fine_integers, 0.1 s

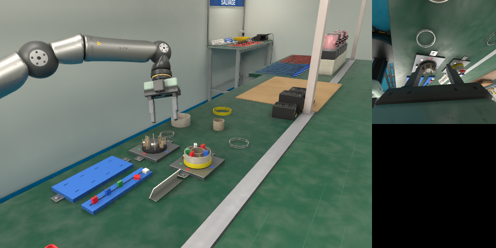R 607 -353 79, -40 -37 -84, 45 -88 16, 62. Base. Camera -23 -879 386, 76 53 -37, 57 -82 -1
60665,-35258,7925,27038,5921,-7097,6219,0,0,0

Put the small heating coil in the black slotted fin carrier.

61465,-34757,7987,26036,7834,-7746,6273,-11,0,0
